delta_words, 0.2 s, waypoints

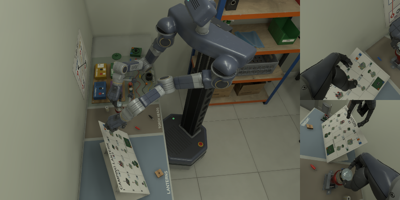R -201 1168 828, 0 100 -2, -36 -2 -93, 26, tips 15 14 124, 15 65 125, 7 45 62, -10 42 56, -22 42 51. L -178 1081 613, 0 100 0, 100 0 3, 50, tips 15 -14 124, 24 -79 125, 6 -80 126, -10 -40 66, -21 -39 59. Base. Camera 1379, 0 81 59, 100 0 0

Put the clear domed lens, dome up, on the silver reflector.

R down 7 tipaway 0 close 16t500513499i502488497m500499501r500500500l500500500 L left 1 tipleft 1 close 1t500500500i500500500m500500500r500500500l500500500 B500500500
